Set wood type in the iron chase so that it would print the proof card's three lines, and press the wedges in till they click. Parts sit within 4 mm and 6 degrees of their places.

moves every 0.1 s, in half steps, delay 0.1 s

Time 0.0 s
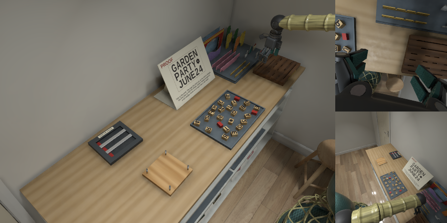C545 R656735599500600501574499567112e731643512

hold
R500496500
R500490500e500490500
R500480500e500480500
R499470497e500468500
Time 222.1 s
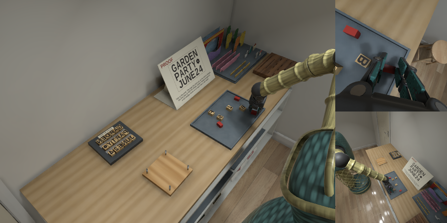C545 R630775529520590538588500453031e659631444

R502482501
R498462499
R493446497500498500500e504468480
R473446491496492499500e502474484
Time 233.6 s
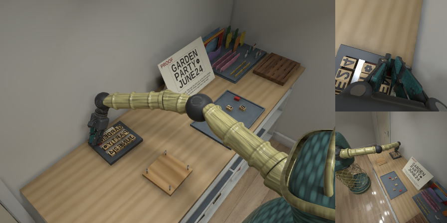C545 R407773466471591469426499567013e534691443

hold
hold
R498500499
hold
hold
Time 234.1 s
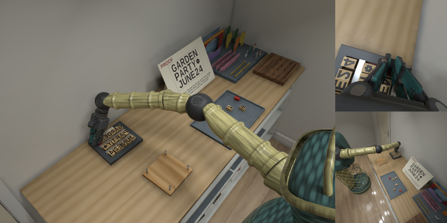C545 R407772466471591469426499567013e534691443

hold
R501490498
R502482501500502500500
R510468506499506497500e514482512
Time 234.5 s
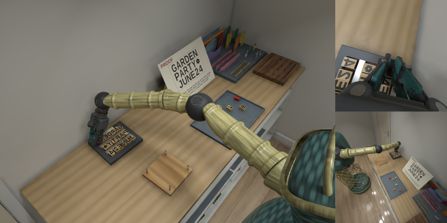C545 R407771465471591469426499567013e534691443

R524460514498510495500e525474519
R551462529498522488500e546456529
R576472541499534482525e562450538
R598484552499542480500
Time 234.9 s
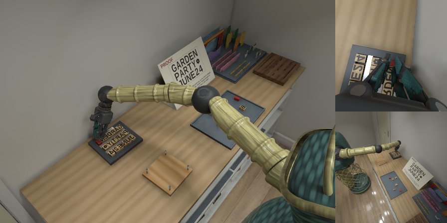C545 R415764470473592472435504576014e540684448

R608494559498546478500
R615502564498550478500
R615502564500552478500e579454530
R617502562502550479500e576458526
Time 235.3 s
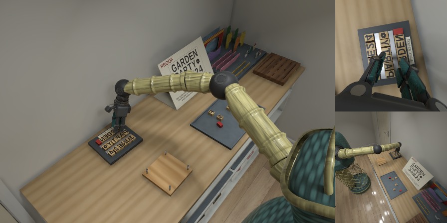C545 R438764483478596480468512594038e557672456

R617502562502550479500e572456518
R618502565504552480500e569458515
R621502564503552482500e568460512
R623502565505552483500e567462510
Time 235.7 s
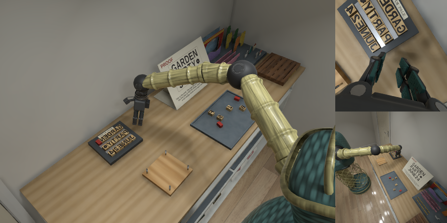C545 R464764497486598489508512599038e574663460

R623500565507554483500e564462507
R623500565508554486500e565464505
R623500563508552486500e566466501
R626498562509552489500e563466499
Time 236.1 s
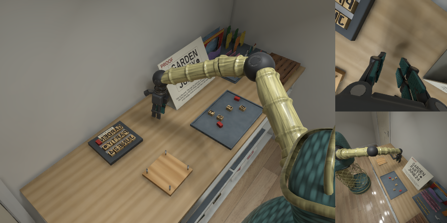C545 R491765511493600498547505588038e589655462

R626498562511554489500e562466497
R628498562513554490500e560470496
R629498561512554492500e556472495
R629498561514554493500e552474493
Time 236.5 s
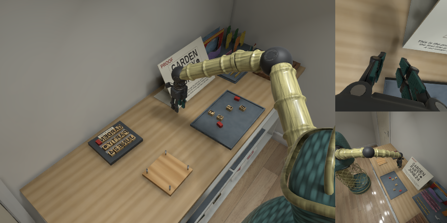C545 R519765524501600507578495563038e604648462

R629496559516552493500e552476493
R628496556515552495500e553478491
R630494557516552498500e551480491
R630494557519552497500e548480489
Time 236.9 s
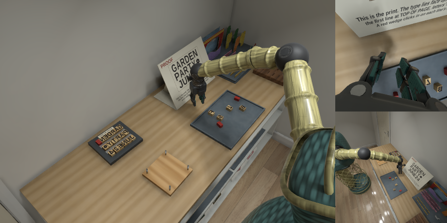C545 R548764536508599515596488526038e616643460

R631496555520552497500e545484490
R628494552520552499500e543486489
R626494551519550501500e539488490
R619496548521548502500e533492492
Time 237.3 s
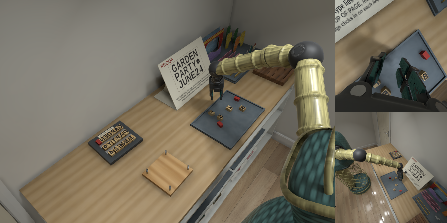C545 R573764547515596523599487491038e628640458

R612500543521544502500
R599508538518538503500
R584514532516532502500
R566518524514526502500e507510503
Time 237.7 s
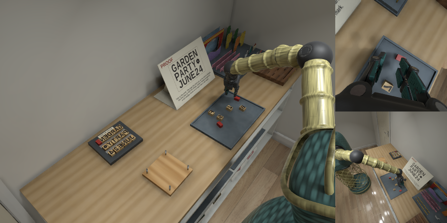C545 R599765557521593531589495455038e635639456

R551520518510520502500
R536518512508514501500
R522512509506508500500
R509504504503504499500
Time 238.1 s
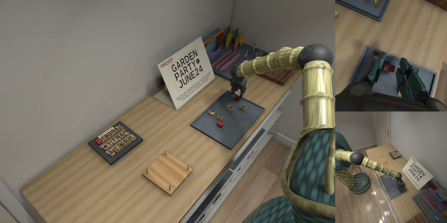C545 R609769560524591534583499444038e636642457

R504500500
hold
R499498497502500501500
hold
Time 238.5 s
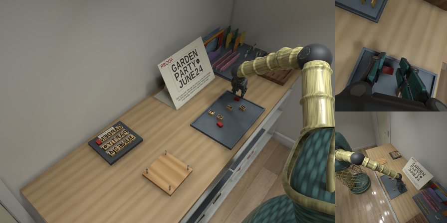C545 R611770561525591534582500442038e636642457

hold
hold
R499498497
hold
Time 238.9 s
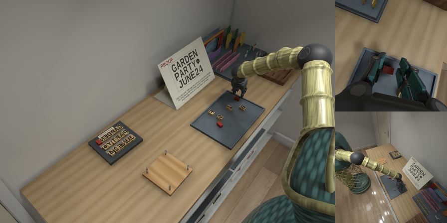C545 R611770561524591535582500442038e636641457

hold
R501508498
R499516497498498499500
R498522499
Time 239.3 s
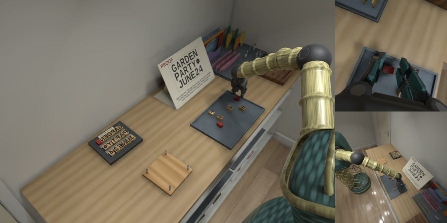C545 R611771561524591535582500442038e635642457

R498520499
R499514497
R499504497502500501485
hold
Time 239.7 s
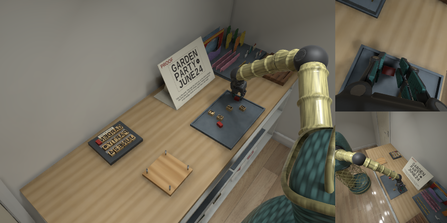C545 R611776561524591534582499443038e634645458

R497498497
hold
hold
hold
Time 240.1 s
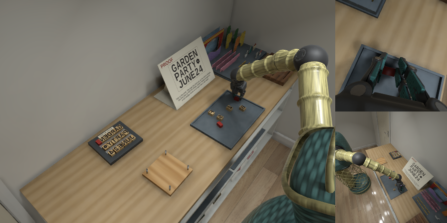C545 R610776561524591535582500443031e633644458

hold
hold
hold
R502490501
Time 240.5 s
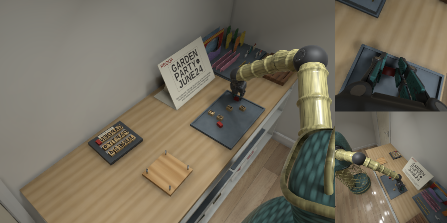C545 R610776561524591535582500443031e634645458

R500476500e513490494
R497458497e519482490
R493448495498498499500
R477450488494492498500
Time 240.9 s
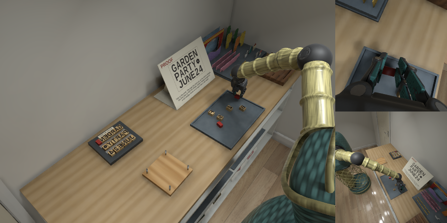C545 R610770561524591535582500443031e636642457

R454458479493484497500
R422476464487470495500e488488497
R393490450481460494500e481502505
R374496443479452494500e470508510
